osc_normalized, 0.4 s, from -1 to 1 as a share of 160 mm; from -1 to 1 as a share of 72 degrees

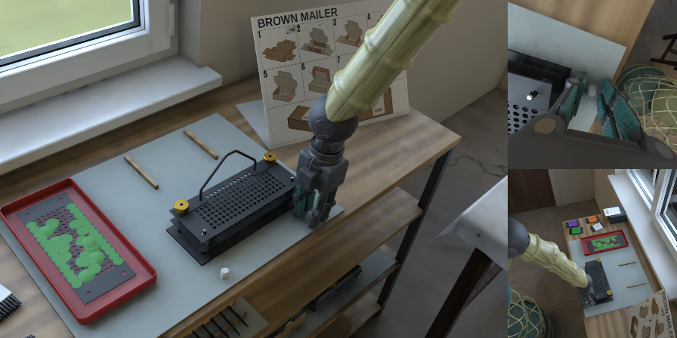R 556 -320 30, 0 0 -100, -98 20 0, 28. Base. Camera 283 406 798, 37 -65 -66, -82 -57 9

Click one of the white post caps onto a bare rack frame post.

[0.000, 0.004, -0.003, 0.000, 0.000, 0.000, 1.00, 0.000, 0.000, 0.000]
